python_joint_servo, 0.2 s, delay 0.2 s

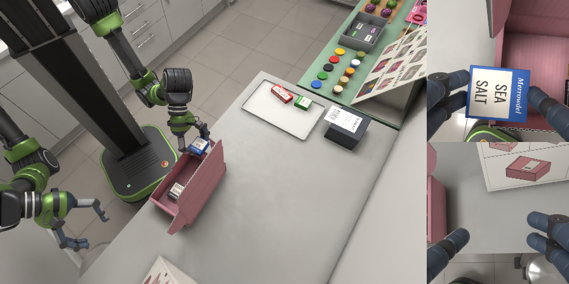R joints -1 36 104 56 -113 92, 664 -102 214, 49 22 -84, 38 -92 -2, 56, tips 0 -37 145, 12 36 146, -12 36 146. L joints 12 14 126 36 -106 114, 557 275 123, 35 17 -92, 41 -91 -1, 53, tips 0 36 145, 12 -34 146, -12 -34 146. Torso joints 556. Base. Camera 961 151 844, -46 21 -87, 55 83 -9
right.servo_j([-0.011, 0.620, 1.824, 0.973, -1.977, 1.611])
right.gripper.move(0.056)
right.move_thumb(0.000, -0.037, 0.145)
right.move_index(0.012, 0.036, 0.146)
right.move_middle(-0.012, 0.036, 0.146)
left.servo_j([0.217, 0.240, 2.203, 0.624, -1.844, 1.985])
left.gripper.move(0.053)
left.move_thumb(0.000, 0.036, 0.145)
left.move_index(0.012, -0.034, 0.146)
left.move_middle(-0.012, -0.034, 0.146)
torso.move(0.556)
base.move(0.000, 0.000, 0.000)

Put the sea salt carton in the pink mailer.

right.servo_j([-0.010, 0.619, 1.827, 0.975, -1.978, 1.613])
right.gripper.move(0.055)
right.move_index(0.012, 0.037, 0.146)
right.move_middle(-0.012, 0.036, 0.147)
left.servo_j([0.084, 0.404, 1.949, 0.539, -1.712, 2.013])
left.gripper.move(0.038)
left.move_thumb(0.000, 0.022, 0.142)
left.move_index(0.012, -0.023, 0.144)
left.move_middle(-0.012, -0.025, 0.145)
